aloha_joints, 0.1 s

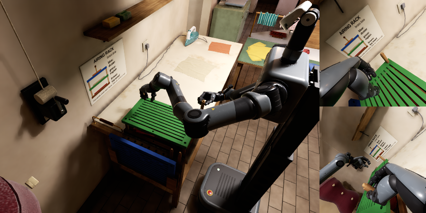R joints -19 43 -47 127 40 9 64, 370 4 1052, 9 100 0, 100 -9 0, 13, tips 17 31 123, 25 60 125, 6 60 124, -14 43 57. L joints 60 61 -70 102 48 -54 57, 662 164 1083, 0 -1 -100, -99 16 -1, 26, tips 17 -25 124, 25 -68 125, 6 -68 125, -13 -40 67. Torso joints 811. Base. Camera 169 935 1885, 35 -64 -69, -88 -48 0
[1.044, 1.057, -1.215, 1.777, 0.841, -0.949, 0.993, 0.27, 0.017, -0.025, 0.124, 0.025, -0.068, 0.125, 0.006, -0.068, 0.125, -0.013, -0.040, 0.067, -0.325, 0.748, -0.815, 2.220, 0.690, 0.151, 1.120, 0.13, 0.017, 0.031, 0.123, 0.025, 0.060, 0.125, 0.006, 0.060, 0.124, -0.014, 0.043, 0.057, 0.811, 0.000, 0.000, 0.000]

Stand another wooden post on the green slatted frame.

[0.993, 1.145, -1.201, 1.875, 0.816, -0.951, 1.026, 0.27, 0.017, -0.025, 0.124, 0.026, -0.068, 0.125, 0.006, -0.068, 0.125, -0.013, -0.040, 0.067, -0.330, 0.733, -0.815, 2.222, 0.686, 0.140, 1.112, 0.01, 0.021, 0.059, 0.112, 0.024, 0.044, 0.119, 0.006, 0.049, 0.118, -0.013, 0.043, 0.057, 0.811, 0.000, 0.000, 0.000]
